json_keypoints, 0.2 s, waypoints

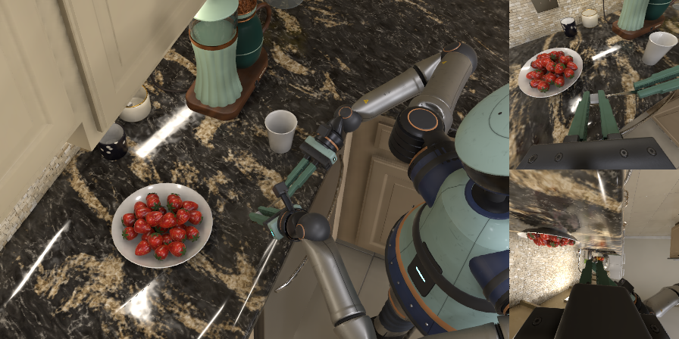R 286 -347 1031, 85 40 -35, -43 91 0, 7. L 373 -303 1041, 24 -73 -64, -95 -31 0, 15. Camera 664 500 2330, -20 -57 -80, -94 35 -2
{"right": {"points": [184.3, -394.7, 1073.4, 291.6, -359.2, 1030.8, 279.9, -334.5, 1030.9]}, "left": {"points": [344.2, -216.2, 1118.8, 356.0, -308.9, 1041.5, 389.7, -297.8, 1041.5]}}

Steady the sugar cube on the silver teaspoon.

{"right": {"points": [184.2, -394.7, 1073.4, 290.0, -355.9, 1030.9, 281.5, -337.8, 1030.9]}, "left": {"points": [344.2, -216.8, 1119.0, 348.8, -311.9, 1041.7, 396.7, -296.1, 1041.6]}}
